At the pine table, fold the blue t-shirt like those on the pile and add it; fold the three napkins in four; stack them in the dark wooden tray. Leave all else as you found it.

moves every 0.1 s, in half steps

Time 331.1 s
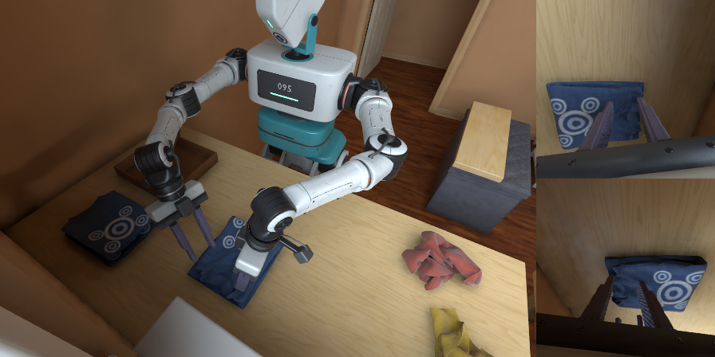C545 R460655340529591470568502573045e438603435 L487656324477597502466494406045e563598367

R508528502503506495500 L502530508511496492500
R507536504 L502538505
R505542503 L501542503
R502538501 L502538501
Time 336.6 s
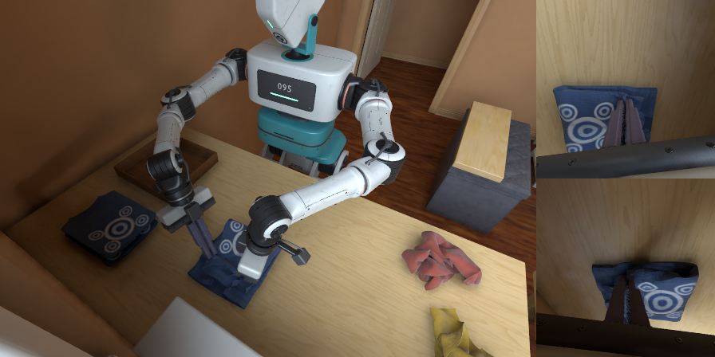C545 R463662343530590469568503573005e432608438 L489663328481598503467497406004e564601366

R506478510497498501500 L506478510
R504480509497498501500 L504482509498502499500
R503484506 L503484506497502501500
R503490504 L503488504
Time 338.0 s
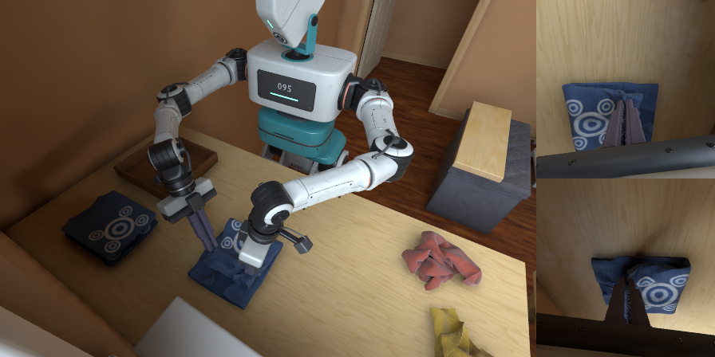C545 R464657345530590468567505574005e429606440 L490658330482598502465495406004e567598366

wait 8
R497506496 L497506496501500503500
R495512493 L496512491502500505500
R493520487497500501500 L493520487499500506500
R491526486496500503500 L492524485
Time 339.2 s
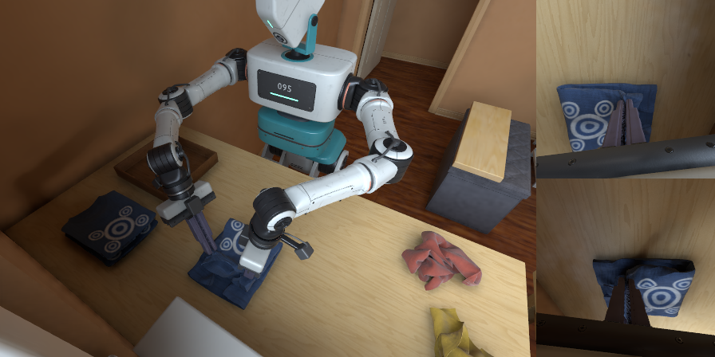C545 R463660343529590467567505574005e430607439 L489661328479598502466494406004e567600366

R490528488495500504500 L491526486495500502500
R490524488 L492524489495500502500
R495516493496500503500 L496518491495500502500
R498510495495500504510 L497512494495500502510
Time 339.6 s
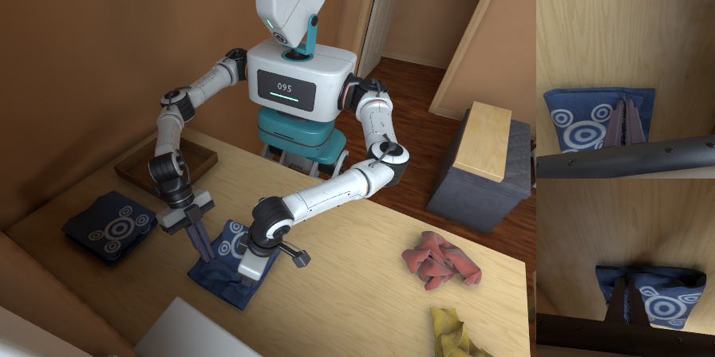C545 R462665341528589464567509574005e431610439 L487665326478597499465491407004e567602366

R495506493497502505509 L497506494
R493504492498502504521 L496502491496500503522
R492500489495500504500 L493502487494500503500
R490500490493500505521 L494500486492500502518
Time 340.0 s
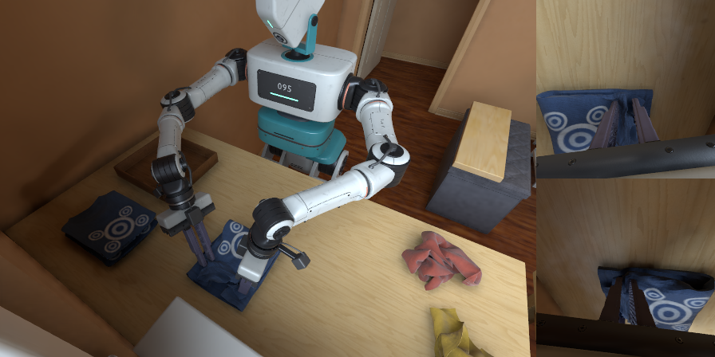C545 R460666339524589462567513573014e431610439 L486666324476597495466487407026e567603366

R486498488492500507500 L492498485492500502500
R487500486494500506505 L492498485491500504500
R488498484492500507500 L492498482488500505500
R486496484491500509500 L491496479488500505500
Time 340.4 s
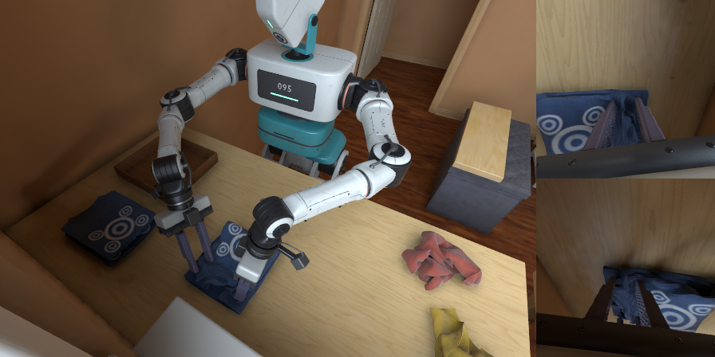C545 R458665336520588457566521572038e430610439 L485666320473596488466479408036e568603366

R483494484490500510500 L489494478486500504500
R484494483490500510500 L491494479486500504503
R485490485492500507500 L493490483488500505500
R488484489493500505500 L496484486491500504500
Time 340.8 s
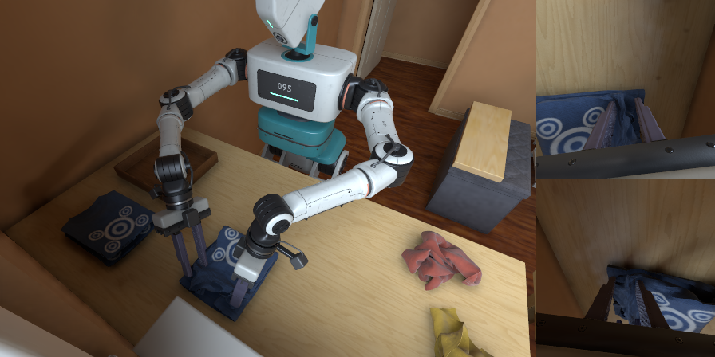C545 R454664333514586451564530570038e430609440 L483664316470593479467469411036e569602365

R491474495495500504500 L500476491
R495468502499500502503 L503468495500500500504
R496464507501500498500 L508464498
R497466510504500497500 L510466503503500499500
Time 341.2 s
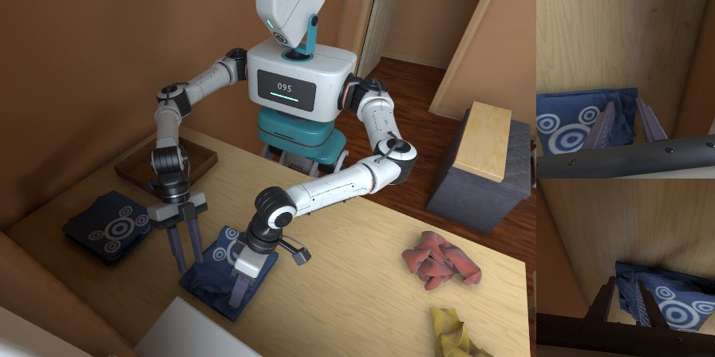C545 R453657333513585449564532570038e429606441 L483658315470593478467468411040e570600365

R499472511504500497500 L512474504505500498500
R500484509504500497500 L510484503
R500494504 L504492502503500499500
hold
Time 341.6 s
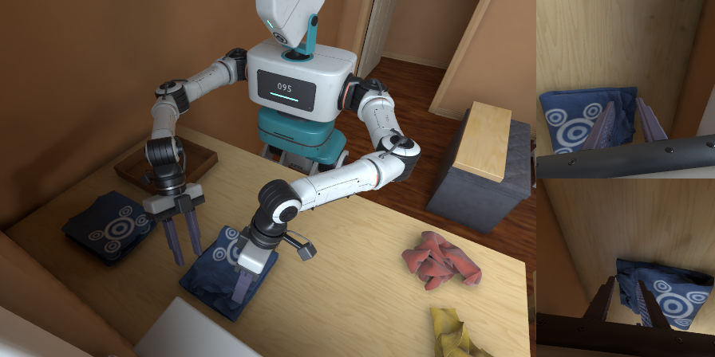C545 R452653335514586451564529571041e428604441 L485653315470593480467471410040e570598366

hold
hold
hold
R497498501501496503500 L501500498500496500500
R495498502501490507500 L504498497502490501500
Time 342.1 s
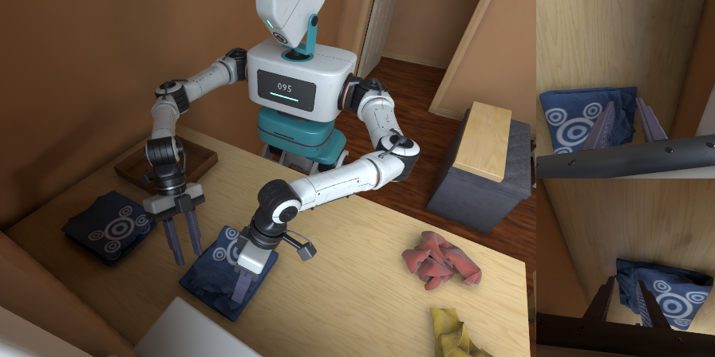C545 R452653335514586451563530571041e428604441 L485653315471594480468471410040e570598366

R492496502500480513500 L505496496505482503500
R491494504501474519500 L508494493507476504500
R491494504503472520500 L508494493508472502500
R489496503503472520500 L508496493508472502500
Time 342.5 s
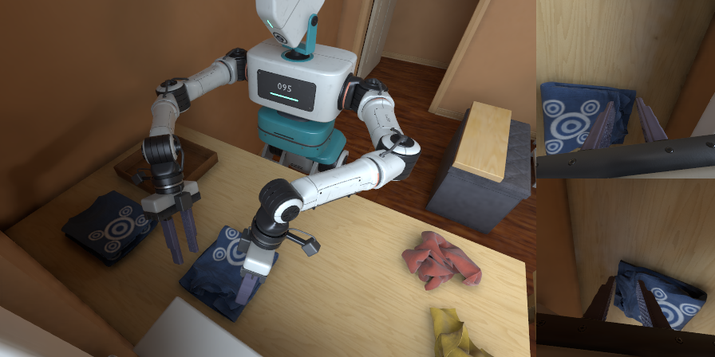C545 R450652335512588455545536582041e430602440 L487652314472594480485475404040e570597366

R489496503502472522500 L506498494507474504500
R491496504502472522500 L506496494505474503503
R492496502501472519500 L506496494505472503500
R490498502501474519500 L503498495507472504500
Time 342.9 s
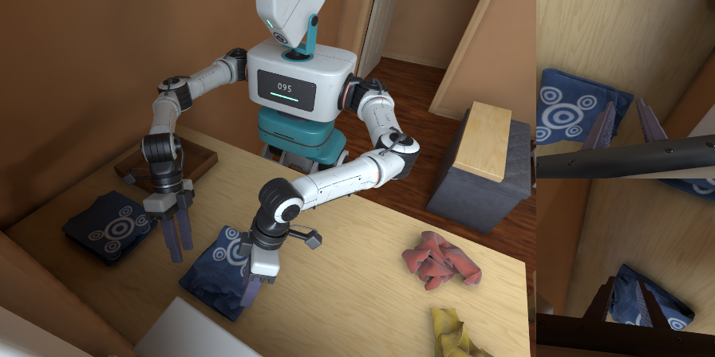C545 R448651336508590458520540589041e432600438 L488651313474594479506479402040e570596366

R492498502502474522500 L503498495507474504500
R495498502502472522503 L502498496507474504500
R496498500501472519500 L501498498508472502500
R496500498501472519500 L499500497508472502500
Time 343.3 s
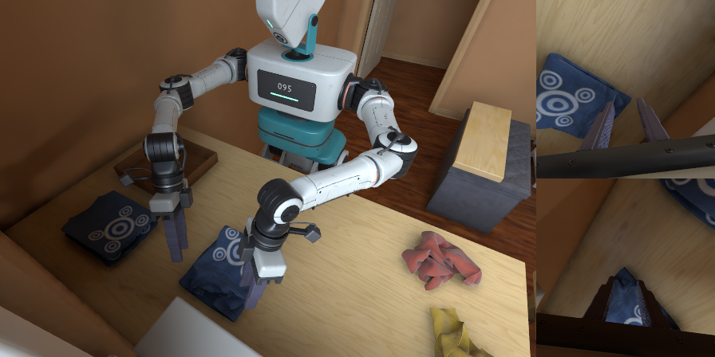C545 R447650336502591459495541591041e434598437 L489651312476595479527486405043e568596366

R496500498501472519500 L499500497507474504500
R499502497502470517500 L499500497509476505500
R499502497503470515500 L497502496509476505500
R500504496501470514500 L496504498509476505500
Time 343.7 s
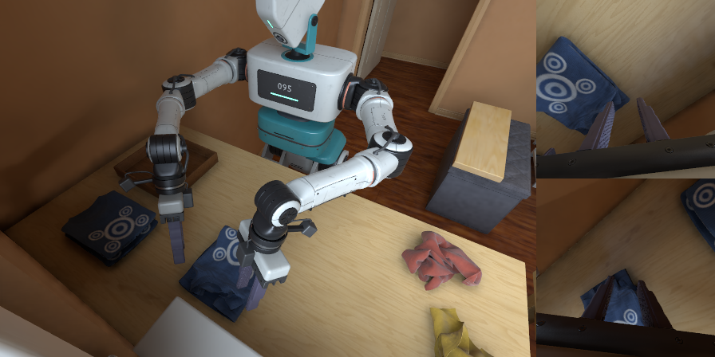C545 R446651336499592461471538588044e436597436 L488651311477595480543492410043e566596366

R500504496500468513500 L496506498511476506500
R503506495501468514500 L494506499511476506500
R504510493502468513500 L491508500509476505500
R506512494502468513500 L490510502509478505500
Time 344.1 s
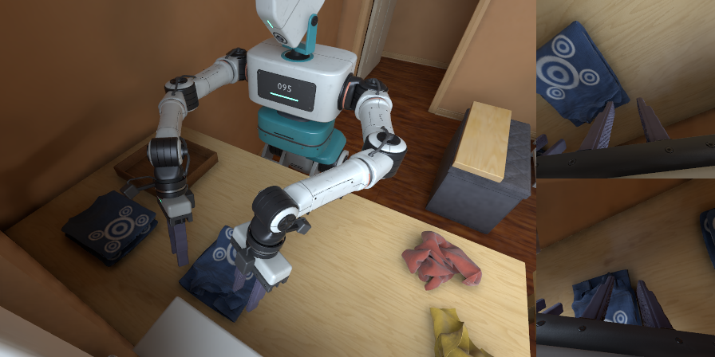C545 R447652334499592461444532577044e438598435 L487652311476596483561502421043e563597367

R506512494501470514500 L490512502511476506500
R509514491501468514500 L490512502511476506500
R510516490501468514500 L487514502509476505500
R510516490501470512500 L485514503509478505500
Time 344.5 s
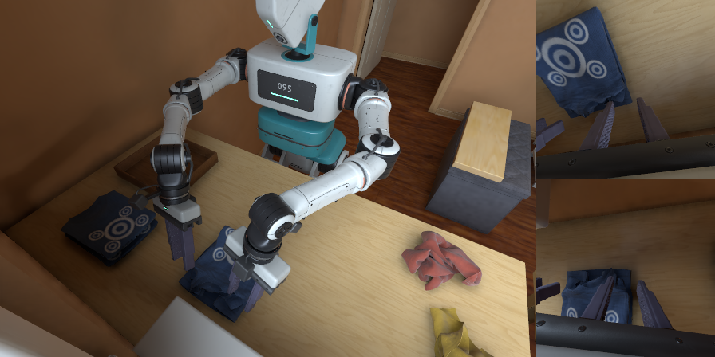C545 R448655333498592462424524561044e442599433 L485655311475596486575510434043e560598367

R510514490501474512500 L486514504509480505500
R509512491502478510500 L488512505506484506500
R508508493501484507500 L491510504504488505500
R505506496500490504500 L493506501504492502500
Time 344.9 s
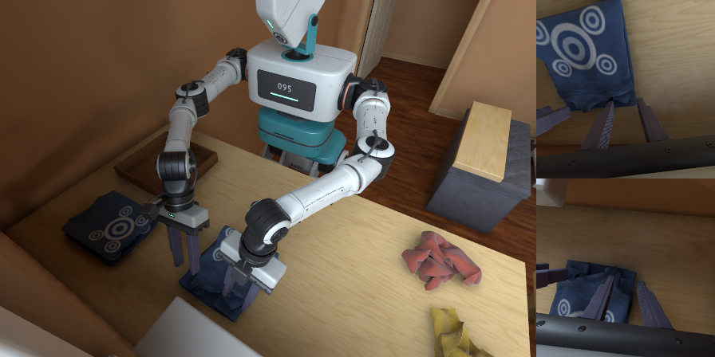C545 R451658331498593462413517547044e446600431 L482658312473596488582516445043e558600368

hold
hold
R500500500500500500500
hold
L500502500
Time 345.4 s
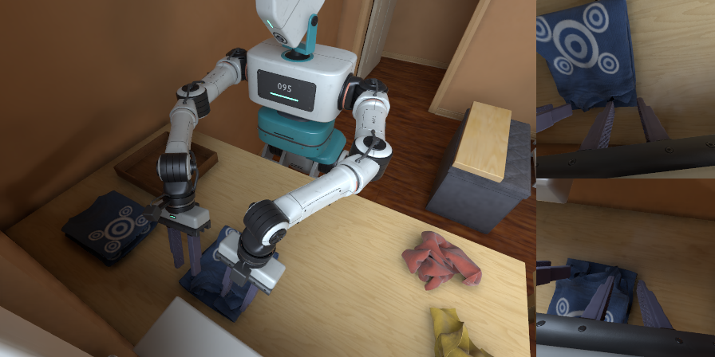C545 R451659331498593462412517545044e447600431 L481658312473596488583517446043e557600368

R501504498 L500506500
R502510496500500500503 L499510497500498500503
R500520496501500503500 L497518496499498497500
R500526496 L496526498
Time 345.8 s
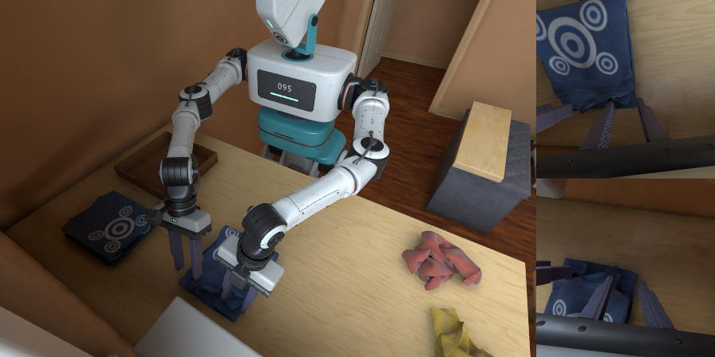C545 R451662330497593463412515545047e448601430 L481662312474596488583516447046e556601368

R502528496 L497530501498500499500
R501526498502502501500 L500528500
R503524499 L500524500
R503520499 L500520500
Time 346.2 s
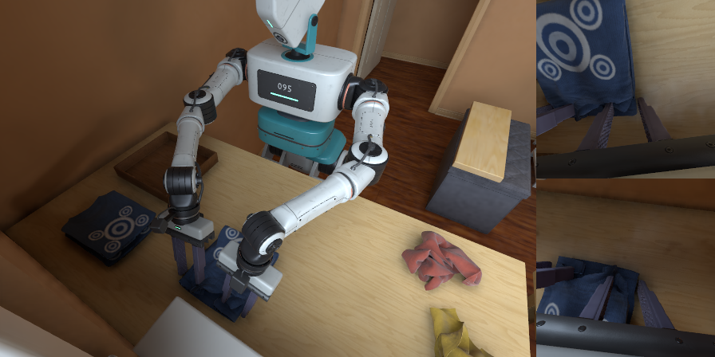C545 R452667330497593463412515546047e451604429 L481667312474596487583515447046e556604368

R500514500 L499514502
R499510502 L499510502
hold
R500506500500500500500
